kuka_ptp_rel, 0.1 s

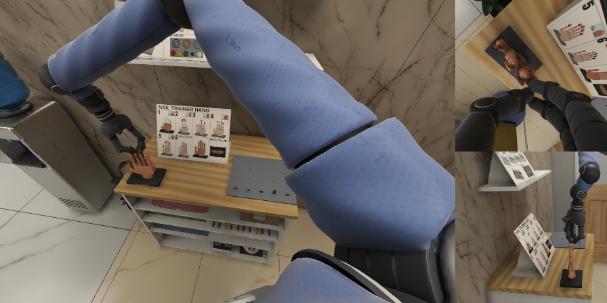R joints 113 -3 -125 79 -74 29 -116, 816 72 216, -4 -23 -97, 20 -95 22, 0, tips 0 -7 176, 15 7 178, -15 7 177. Torso joints 745. Head -26 43. Camera 132 -37 745, 65 -32 -69, -43 -90 0

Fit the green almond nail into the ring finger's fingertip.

; hold
